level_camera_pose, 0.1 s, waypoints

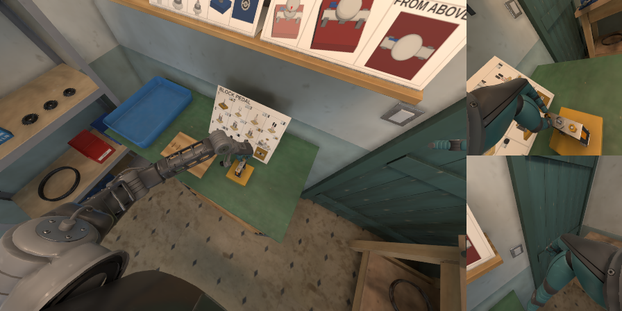R 415 233 134, 0 82 57, 100 0 -1, 96, tips 15 -12 123, 21 106 124, 4 106 125, -13 107 122. L 54 703 325, 0 100 1, -95 0 -31, 5, tips 15 -32 125, 16 -61 126, 6 -44 74, -10 -40 66. Base. Head 31 64. Camera 845, 0 90 44, 100 0 0
R604558283500582557600500499096t500500500i500500500m500500500r500500500 L514676331500600501405500469005t500500500i500500500m500500500r500500500 B500500500 E500500

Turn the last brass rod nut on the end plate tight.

R604558283500582557600500500096 L513676331500600501405500469000t500493498i501507498m500500499r500499499
